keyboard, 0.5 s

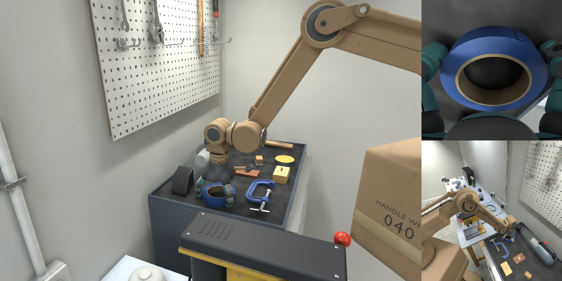R 17 477 777, 0 100 0, -55 0 -83, 107, tips 0 -61 120, 56 33 120, -56 32 120. Camera 496, -1 35 94, 100 2 0

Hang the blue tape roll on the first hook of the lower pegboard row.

> a1 r22 x19 thumb 0 12 -1 index -16 -10 -1 middle 17 -10 -1
